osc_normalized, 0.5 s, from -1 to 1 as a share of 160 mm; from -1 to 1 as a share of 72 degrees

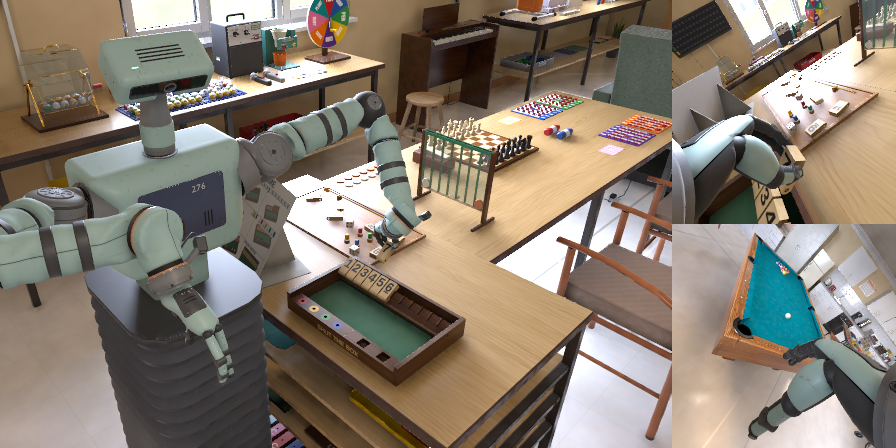R 433 -173 382, 0 0 -100, 100 0 0, 81, tips 13 -10 103, 20 89 104, 5 90 105. L 150 560 135, -3 31 -95, 100 -6 -5, 22, tips 13 -23 104, 20 -58 105, 6 -57 105. Base. Camera 1020 -470 973, -63 60 -50, 68 73 1

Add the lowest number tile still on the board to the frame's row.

[0.002, -0.001, 0.000, 0.000, 0.000, 0.000, -1.00, 0.000, 0.000, 0.000, 0.000, 0.000, 0.000, 0.000, 0.000, 0.000, 0.553, -0.408, -0.093, 0.106, -0.036, 0.038, 0.82, 0.000, 0.000, 0.000, 0.000, 0.000, 0.000, 0.000, 0.000, 0.000, 0.000, 0.000, 0.000]
